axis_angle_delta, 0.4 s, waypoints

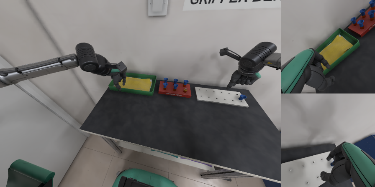R 640 -337 91, -1 0 -100, 68 -73 -1, 21, tips 15 22 124, 15 72 125, 7 43 74, -10 40 66, -22 39 60. L 493 217 129, 0 0 -100, -99 12 0, 12, tips 15 -27 124, 15 -66 126, 6 -43 74, -10 -40 66, -21 -39 60. Base. Head 14 35. Camera 173 22 446, 65 20 -73, 24 -97 -5

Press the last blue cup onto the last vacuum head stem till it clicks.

right position: -1.0 -6.9 -1.4; rotation: -0.10 0.01 -0.99 1.7; gripper: 2.0; thumb: -0.1 0.0 0.0; index: 0.0 0.0 0.0; middle: 0.0 0.0 0.0; ring: 0.0 -0.1 -0.1; little: 0.0 0.0 0.0
left position: 0.0 0.0 0.0; gripper: 1.2; thumb: 0.0 0.0 0.0; index: 0.0 0.0 -0.1; middle: 0.0 0.0 0.0; ring: 0.0 0.0 -0.1; little: 0.0 0.0 0.0
base: 0.0 0.0 0.0
